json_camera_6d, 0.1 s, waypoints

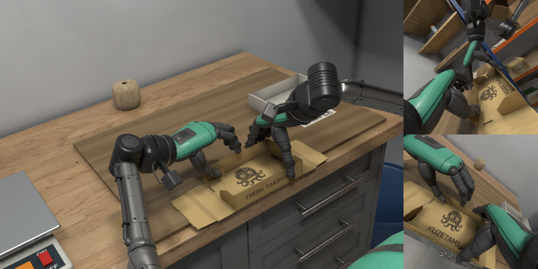R 140 49 915, 3 86 51, -56 -40 72, 96, tips 15 -15 122, 21 110 123, 4 107 124, -13 106 122, -28 102 103. L 47 51 902, 55 46 69, -60 80 -5, 47, tips 16 -16 125, 21 -78 125, 4 -78 125, -13 -78 122, -28 -80 109. Base. Camera 583, -9 -84 -53
{"right": {"position": [0.140, 0.049, 0.915], "rotation": [-0.828, 0.306, -0.470, -0.560, -0.403, 0.724], "gripper": 0.096, "thumb": [0.015, -0.015, 0.122], "index": [0.021, 0.110, 0.123], "middle": [0.004, 0.107, 0.124], "ring": [-0.013, 0.106, 0.122], "little": [-0.028, 0.102, 0.103]}, "left": {"position": [0.047, 0.051, 0.902], "rotation": [0.579, 0.387, -0.718, -0.601, 0.798, -0.054], "gripper": 0.047, "thumb": [0.016, -0.016, 0.125], "index": [0.021, -0.078, 0.125], "middle": [0.004, -0.078, 0.125], "ring": [-0.013, -0.078, 0.122], "little": [-0.028, -0.080, 0.109]}, "base": [0.000, 0.000, 0.000]}

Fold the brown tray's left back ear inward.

{"right": {"position": [0.140, 0.053, 0.917], "rotation": [-0.828, 0.308, -0.469, -0.559, -0.393, 0.730], "gripper": 0.093, "thumb": [0.015, -0.007, 0.124], "index": [0.021, 0.106, 0.124], "middle": [0.004, 0.105, 0.125], "ring": [-0.013, 0.104, 0.122], "little": [-0.028, 0.102, 0.103]}, "left": {"position": [0.043, 0.056, 0.883], "rotation": [0.574, 0.391, -0.720, -0.605, 0.794, -0.052], "gripper": 0.046, "thumb": [0.015, -0.017, 0.124], "index": [0.021, -0.078, 0.125], "middle": [0.003, -0.077, 0.125], "ring": [-0.013, -0.076, 0.122], "little": [-0.028, -0.078, 0.109]}, "base": [0.000, 0.000, 0.000]}
